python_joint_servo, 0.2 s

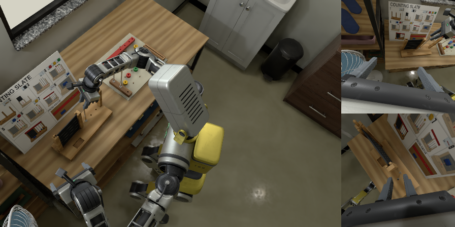R joints 83 26 -65 92 -100 95 14, 505 -58 1017, 20 23 -95, 75 -66 0, 28. L joints 80 74 -30 113 -75 97 7, 397 302 1186, 52 -37 -77, -58 -81 0, 110. Torso joints 378. Base. Camera 177 506 2232, -5 -47 -88, -95 -25 18
right.servo_j([1.457, 0.451, -1.135, 1.600, -1.748, 1.655, 0.242])
right.gripper.move(0.028)
left.servo_j([1.388, 1.297, -0.519, 1.969, -1.314, 1.695, 0.127])
left.gripper.move(0.110)
torso.move(0.378)
base.move(0.000, 0.000, 0.000)

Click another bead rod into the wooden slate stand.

right.servo_j([1.492, 0.526, -1.096, 1.675, -1.708, 1.716, 0.337])
left.servo_j([1.389, 1.296, -0.519, 1.970, -1.314, 1.695, 0.128])
